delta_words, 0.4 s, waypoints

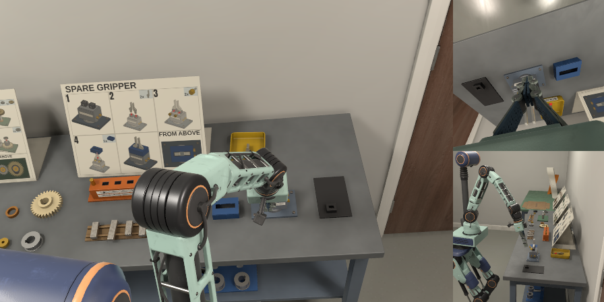R 2 1047 706, 0 95 31, -100 0 0, 0. Camera 2002, -8 75 65, 99 10 0

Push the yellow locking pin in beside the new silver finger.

R left 1 down 3 away 18 tipaway 0
